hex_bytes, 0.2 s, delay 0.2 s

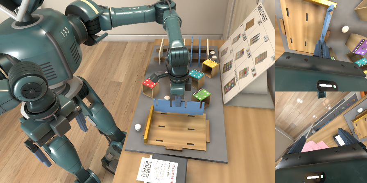R -235 449 312, 0 100 0, 60 0 80, 110. L 86 615 580, 0 100 -1, 21 1 98, 5. Base. Camera 706, -8 68 73, 99 11 0

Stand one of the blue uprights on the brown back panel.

80080080080080080000080580182F800800800FFF800800800
